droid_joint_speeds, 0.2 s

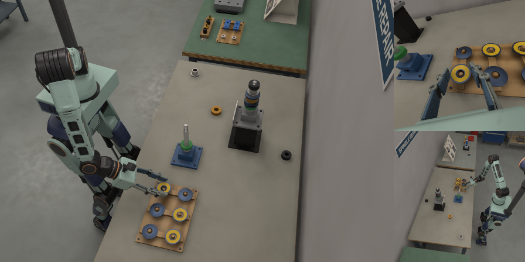R joints 53 48 2 122 97 51 11, 478 -210 911, 74 32 -59, 40 -91 1, 54. Torso joints 425. Base. Camera 856 -799 2061, -24 59 -77, 93 37 0

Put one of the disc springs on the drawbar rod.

[-0.11, -0.47, -0.02, 0.08, -0.51, -0.01, 0.53, 0.67, 0.000, 0.000, 0.000, 0.00]
